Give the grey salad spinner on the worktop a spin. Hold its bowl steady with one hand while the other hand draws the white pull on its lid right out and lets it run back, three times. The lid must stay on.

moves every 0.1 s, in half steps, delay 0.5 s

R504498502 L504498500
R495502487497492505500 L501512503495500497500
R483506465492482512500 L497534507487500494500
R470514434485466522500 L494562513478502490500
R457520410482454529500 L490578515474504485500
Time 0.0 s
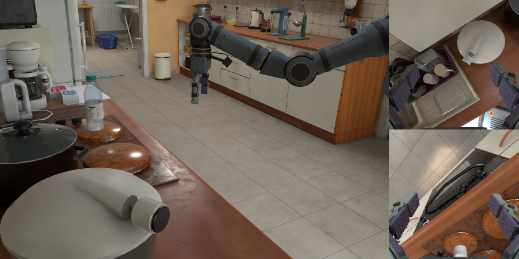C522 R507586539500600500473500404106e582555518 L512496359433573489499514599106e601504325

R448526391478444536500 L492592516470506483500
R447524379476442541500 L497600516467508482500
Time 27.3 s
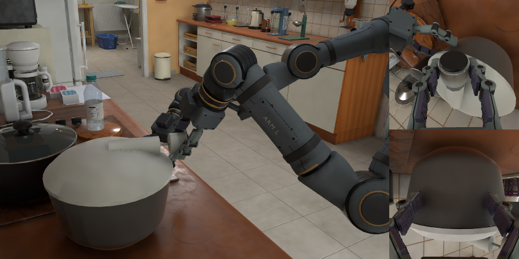C522 R473602448455549425586500449098e575545496 L495577429457581539520551416043e578582382

hold
hold
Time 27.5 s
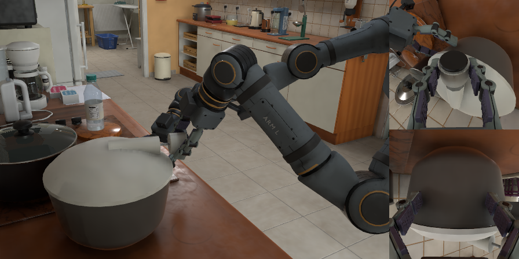C522 R473602448455549425586500449098e575545496 L495577429457581539520551416043e578582382

hold
hold
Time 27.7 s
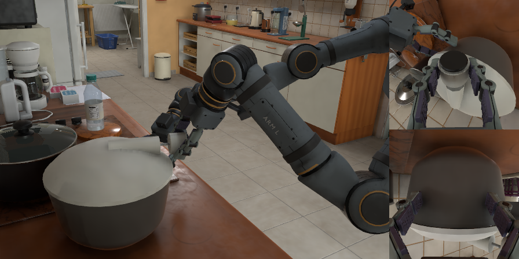C522 R473602448455549425586500449098e575545496 L495577429457581539520551416043e578582382

hold
L499498502501502503531
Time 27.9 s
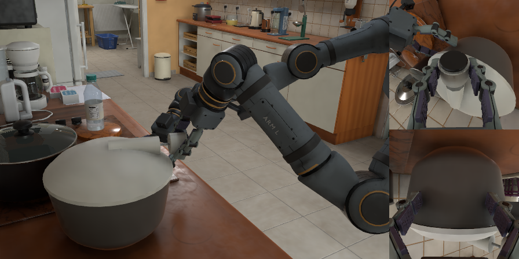C522 R473602448455549425586500449098e575545496 L495577429457581539520551416043e578582382

hold
hold
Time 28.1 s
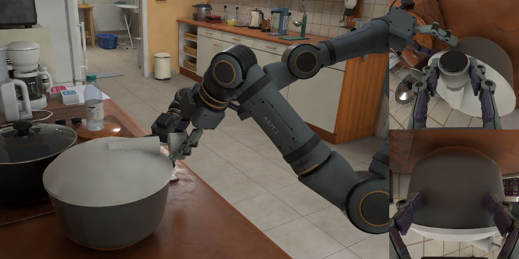C522 R473602448455549425586500449098e575545496 L495577429457581539520551416043e578582382

L502498501
hold
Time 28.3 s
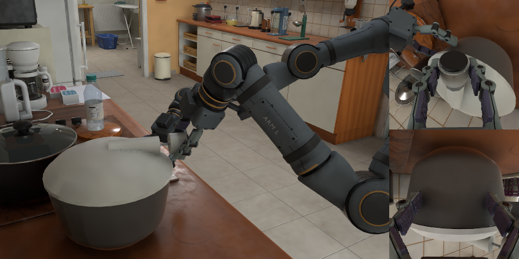C522 R473602448455549425586500449098e575545496 L495577429457581539520551416043e578582382

hold
hold
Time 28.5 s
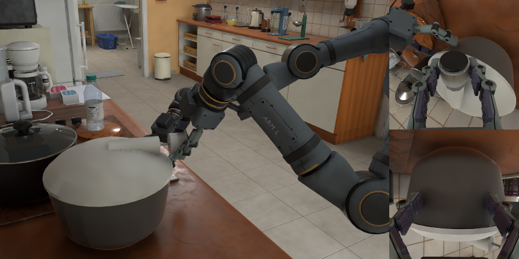C522 R473602448455549425586500449097e575545496 L495577430457581540519551416047e578582382

R505492507e493492505 L496498498495498502500
R507488519496498503509e501504512 L490498497486498502500
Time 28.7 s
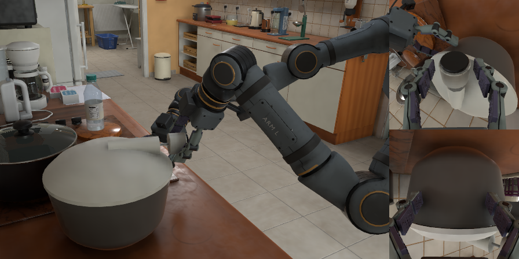C522 R473602448455549425586500449097e575545496 L495577430457581540519551416070e579582382

R508484530e517544510 L480496495477496502500
R517486539495498502500 L476496495468494502500
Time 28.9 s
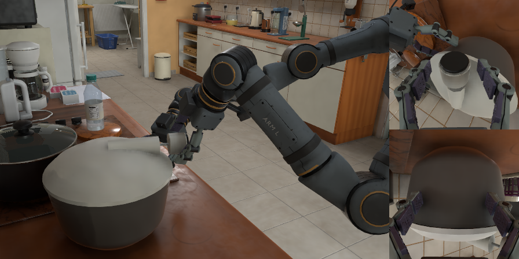C522 R473602448455549425586500449097e575545496 L495577430457581540519551416075e579582382

R523486544 L473494496462494504500
R531488546 L474494494458492504500
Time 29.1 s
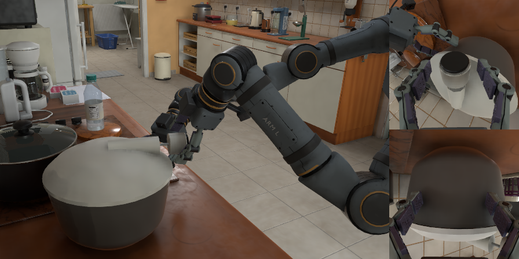C522 R473602448455549425586500449097e575545496 L495577430457581540519551416075e579582382

R536490546500500500500 L474494494458492504500
R540492546 L475494492458492504500
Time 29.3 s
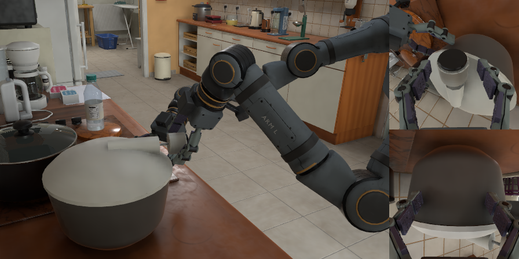C522 R473601449456548424586500450097e575544497 L494577429456582536519548414075e578582384

R542492547503500499500 L477494493464492505500
R546494547504502497500 L480494495469494505500
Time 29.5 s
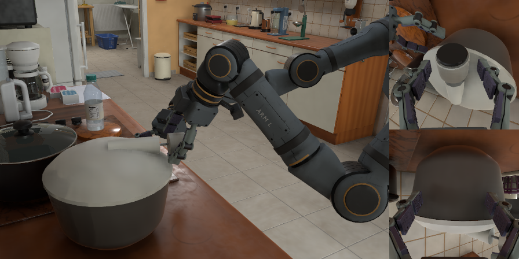C522 R474600452456547424587500450097e578551497 L492577428455584530520542411075e576582391

R539494534 L488496497480496504500
R524498518503500499500
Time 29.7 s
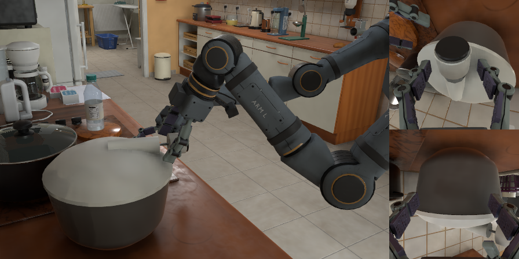C522 R475599456456547423586500450105e582558498 L489577428454587518521531407075e574581399

hold
L503500499497500501460
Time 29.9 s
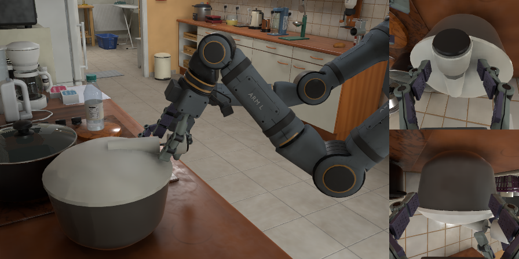C522 R480598461455547424586500449106e585564498 L486577427452588503523516404075e573579407

L503500499497500501460
L502498501500500500460
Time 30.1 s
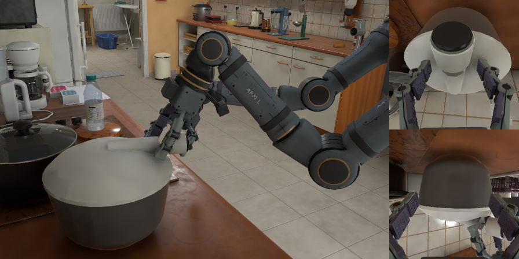C522 R483598465455549425586500449106e589568498 L484577427452587495525508404075e573578412

hold
L502496501500500500460
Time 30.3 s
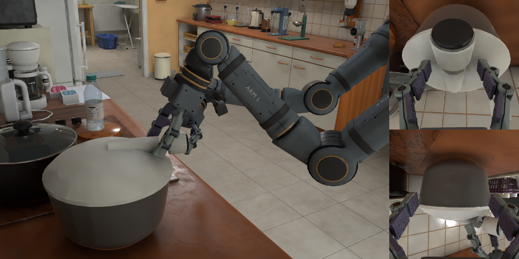C522 R485598467455549425586500449106e592571499 L484576427451587493525506403075e573577414

L503498499500500500460
L503498499500500500460
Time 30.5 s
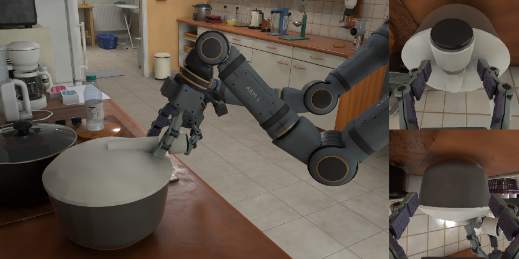C522 R485598467455549425586500449106e592571499 L483576427451587493525506403075e573577415

hold
hold
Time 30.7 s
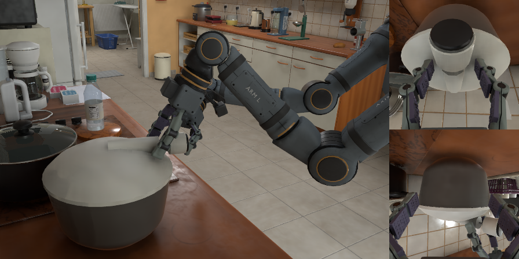C522 R485598467456549425586500449106e591571499 L483576427451587492525506403061e574577415

hold
hold
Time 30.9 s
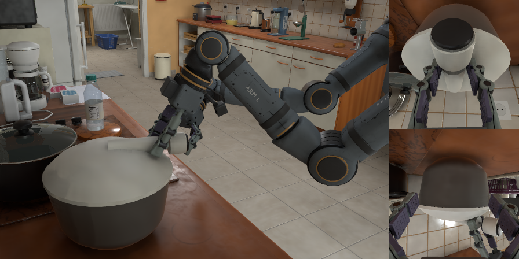C522 R485598467456549425586500449106e592571499 L483576427451587492525506403037e573577415

L503496479500506500500
L502492459500516500500
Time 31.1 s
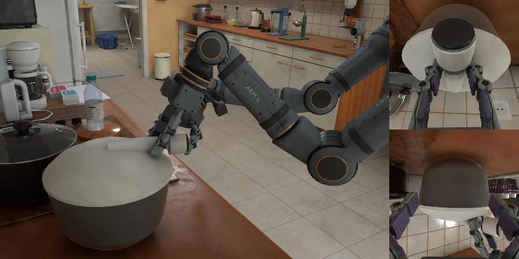C522 R485598467456549425586500449106e591571499 L483576427451587492525506403037e573577415

L501492429500528500500
L500492409499534502500
L498494394497538501500
L498494390497538501500
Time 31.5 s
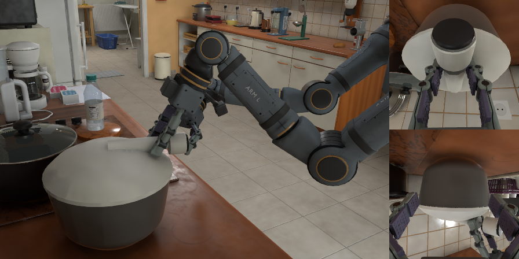C522 R485598467456549425586500449106e591571499 L483576427451587492525506403037e573577415

L495494391497540501500
L493494390497540501500
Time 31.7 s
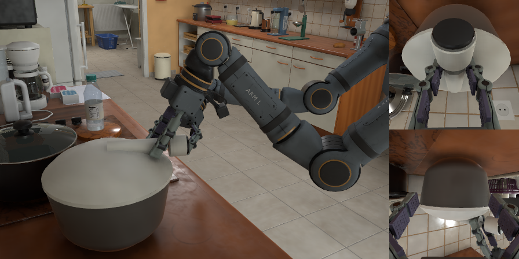C522 R485598467456549425586500449106e591571499 L484576423451587496518506402037e573578410

L490494391496540500500
L488494392496538500500
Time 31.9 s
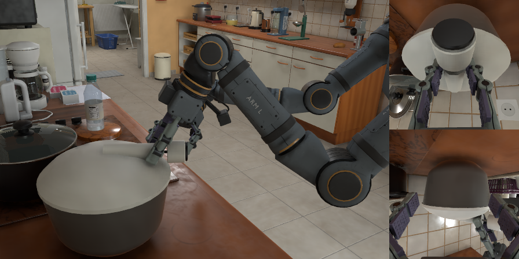C522 R485598467456549425586500449106e591571499 L483576415450587503506507400037e571579397

L486494396495538502500
L485494402496536503500
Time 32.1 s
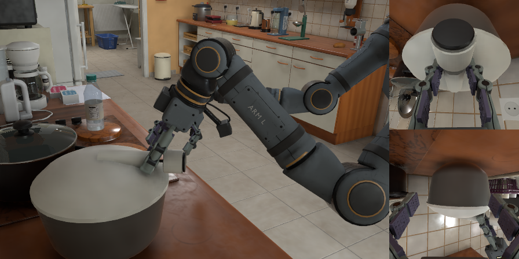C522 R485598467456549425586500449106e591571499 L483576405451587510492507401037e571576380

L487494416496530503500
L489494435496520503500
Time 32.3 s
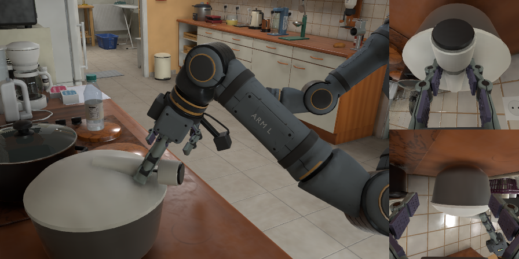C522 R485598467456549425586500449106e592571499 L482576398453587516482508402037e573570364

L496494462496510503500
L501492485
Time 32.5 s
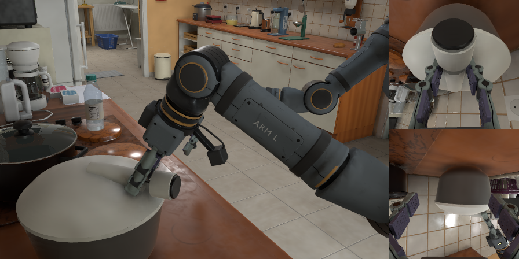C522 R485598467456549425586500449106e591571499 L480576386456587523465508407037e575563352

hold
hold
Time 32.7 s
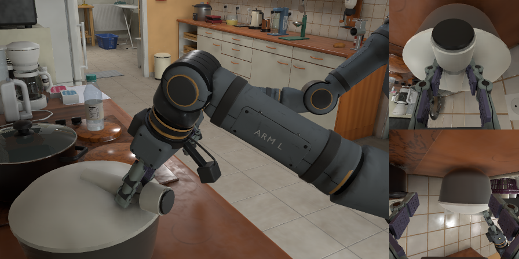C522 R485598467456549425586500449106e591571499 L479576377460587529453508412037e576557346

hold
L504496500499500502538
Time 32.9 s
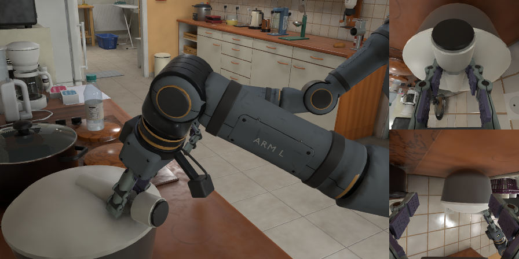C522 R485598466456549425586500449106e591571499 L477576371461587531447507415037e576554344

hold
hold
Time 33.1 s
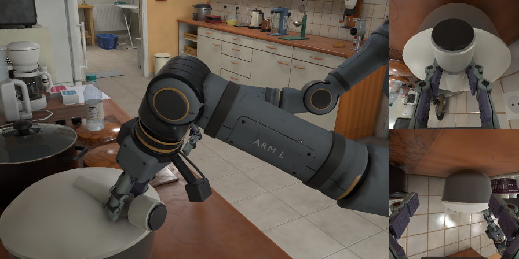C522 R485598467456549425586500449106e591571499 L477576370461587531446506416037e576553344

hold
hold
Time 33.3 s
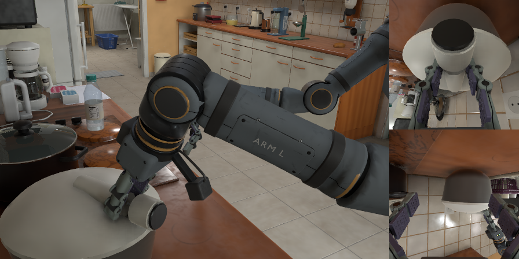C522 R485598467456549425586500449106e592571499 L477576370461587531447506416037e576553344

hold
hold
L504498502
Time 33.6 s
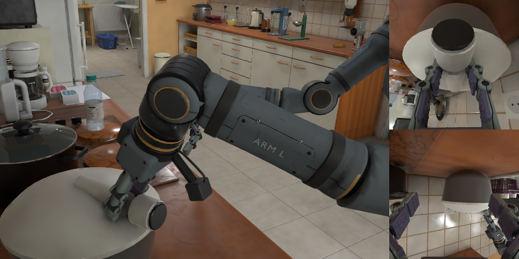C522 R485598467456549425586500449106e592571499 L477576370461587531447506416039e576553344

L505494504
L507478508
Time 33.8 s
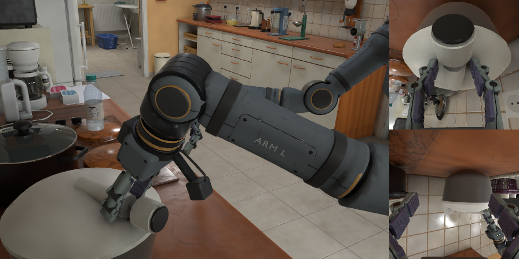C522 R485598467456549425586500449106e591571499 L477575370461587531447506416059e576553344

L512460517499498502505
L521444539
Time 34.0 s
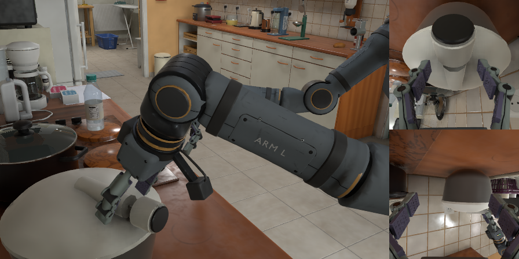C522 R485598467456549425586500449106e591571499 L477575370461587531447506416075e576553344

L530438561498500499526
L540438582
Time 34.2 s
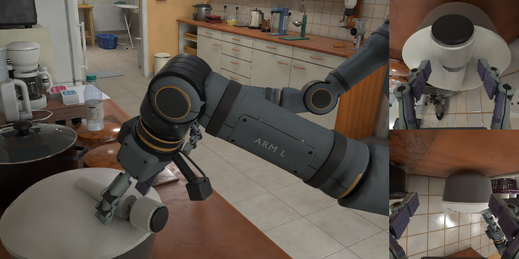C522 R485598467456549425586500449106e591571499 L477576370461587531447506416075e576553344

L545444591499502497525
L549450592
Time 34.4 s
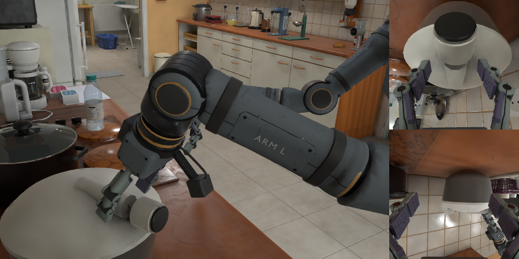C522 R485598467456549425586500449106e591571499 L477575371461587531447506416075e576553344

R504496502 L550454589
L547460574503500499500
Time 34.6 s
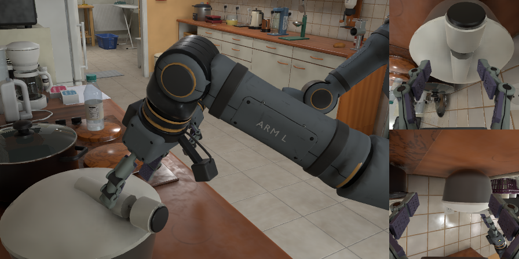C522 R485598467456549425586500449106e591571499 L479569374460587530447505415077e576552343

L537468558
L524480534503502499500
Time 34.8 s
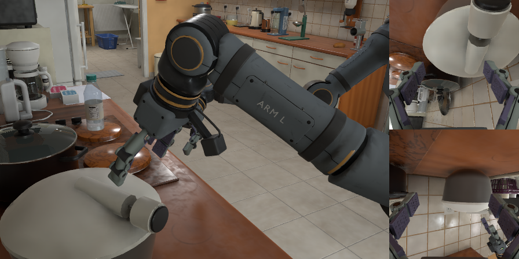C522 R485598467456549425586500449106e591571499 L482565380461587529447505415092e574553345

hold
hold
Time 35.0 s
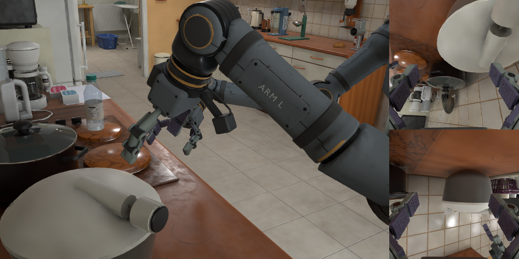C522 R485598467456549425586500449106e591571499 L487559390461587529447504415106e572555348

hold
hold
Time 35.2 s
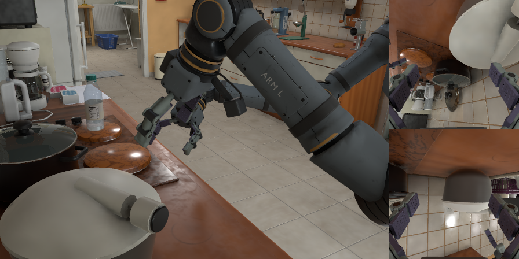C522 R485598467456549425586500449106e591571499 L490556396461587529448505415106e571557351

hold
hold
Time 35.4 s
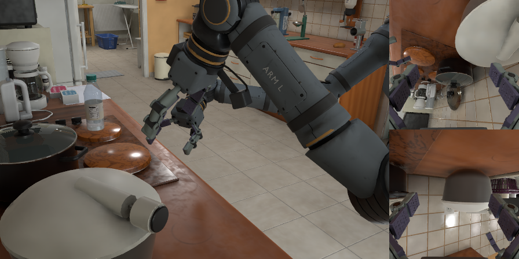C522 R485598467456549425586500449106e591571499 L492554399461587530447505415106e569558353

hold
hold
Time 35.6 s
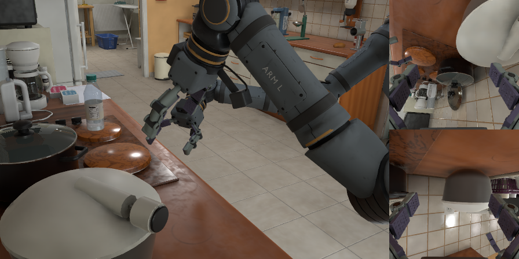C522 R485598467456549425586500449106e591571499 L492554399461587530447506416106e569558353

hold
hold
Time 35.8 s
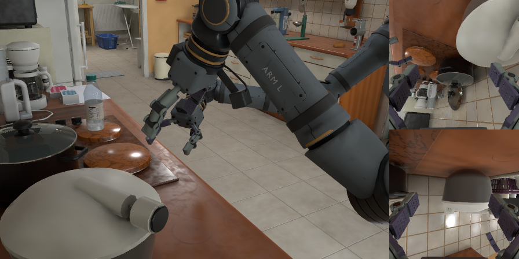C522 R485598467456549425586500449106e591571499 L492554399461587530447506416106e569558353

hold
hold
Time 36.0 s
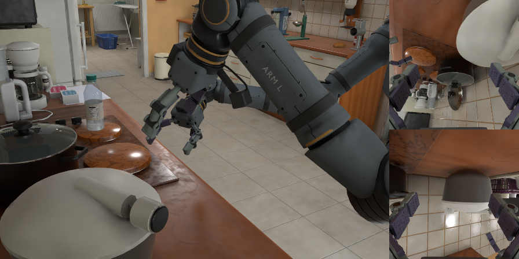C522 R485598467456549425586500449106e592571499 L492554399461587530447506416106e569558353

hold
hold
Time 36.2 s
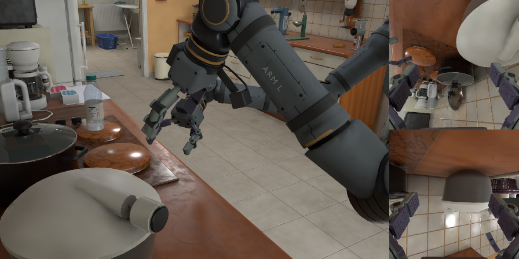C522 R485598467456549425586500449106e591571499 L492554399461587531447506416106e569558353

hold
hold
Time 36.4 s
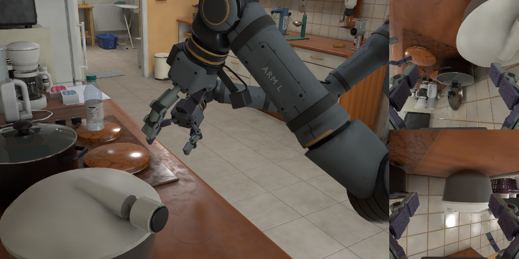C522 R485598467456549425586500449106e591571499 L492554399461587531447506416106e569558353

done
